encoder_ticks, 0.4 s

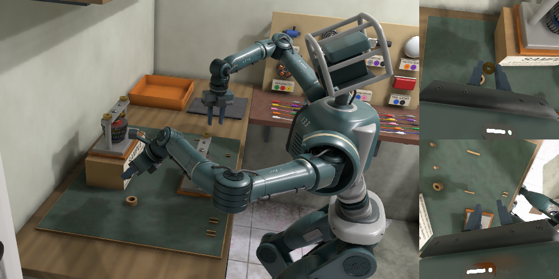R joints 126 34 -119 101 -62 79 113, 448 -148 155, 1 0 -100, -83 -56 0, 34. L joints 95 51 -95 97 -119 58 51, 622 246 112, 67 -6 -74, -8 -100 0, 27. Torso joints 285. Base. Camera 134 1255 825, 20 -86 -46, -96 -27 8
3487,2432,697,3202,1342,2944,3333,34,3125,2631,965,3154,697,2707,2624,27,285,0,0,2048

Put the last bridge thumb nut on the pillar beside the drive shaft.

3487,2432,697,3202,1342,2944,3333,34,3199,2636,972,3380,669,2894,2854,0,285,0,0,2048
